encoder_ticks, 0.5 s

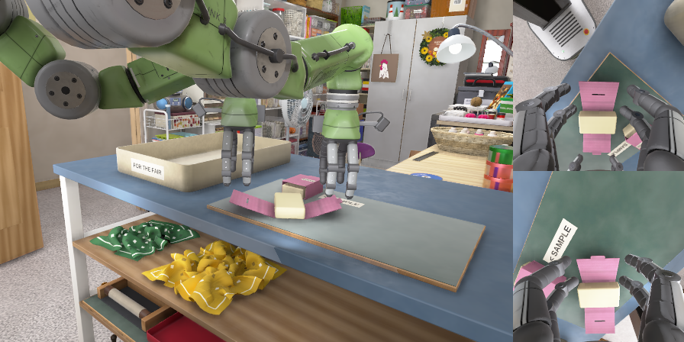R joints -20 4 58 39 135 126 -79, 538 -36 912, 0 0 -100, -59 -81 0, 78, tips 18 -47 147, 18 47 147, -18 40 146, -18 -40 147. L joints -21 -32 63 83 116 152 11, 383 79 929, 0 0 -100, 59 81 0, 82, tips 18 49 147, 18 -49 147, -18 -42 147, -18 43 147. Torso joints 768. Base. Camera 15 -522 1117, 54 80 -25, 83 -56 2
1826,2097,2704,2496,3585,3486,1151,78,18,-47,147,18,47,147,-18,40,146,-18,-40,147,1804,1688,2769,2991,3370,3782,2179,82,18,49,147,18,-49,147,-18,-42,147,-18,43,147,768,0,0,2048

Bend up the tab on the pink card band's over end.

1835,2117,2683,2484,3598,3465,1154,78,18,-48,147,18,47,147,-18,47,146,-18,-47,147,1810,1651,2772,3005,3410,3733,2212,83,18,49,147,18,-49,147,-18,-49,147,-18,49,147,765,0,0,2048
